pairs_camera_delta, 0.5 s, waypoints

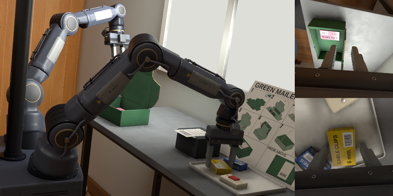R 231 211 1530, -13 97 21, -97 -8 -24, 65. L -129 -166 2131, 6 99 -8, 79 0 61, 31. Base. Camera 524, 13 -97 -21

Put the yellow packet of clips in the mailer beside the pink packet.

R: position x=+0 y=+0 z=+0 grip=-8 | L: position x=+0 y=+0 z=+0
